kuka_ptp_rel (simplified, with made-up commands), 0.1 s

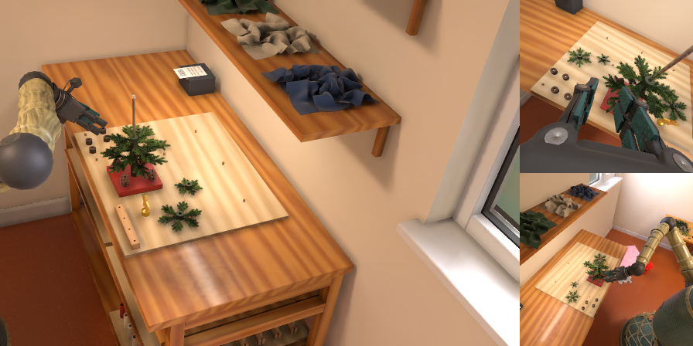R joints 119 24 79 128 -114 -66 -94, 613 141 1026, 62 33 -71, 47 -89 -1, 38. Torso joints 515. Camera 699 -1456 2084, 21 77 -61, 98 -18 12

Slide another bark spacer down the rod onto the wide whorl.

PTP_REL {A1 -1.21, A2 -3.18, A3 -0.81, A4 -0.83, A5 -2.17, A6 -1.46, A7 3.71}
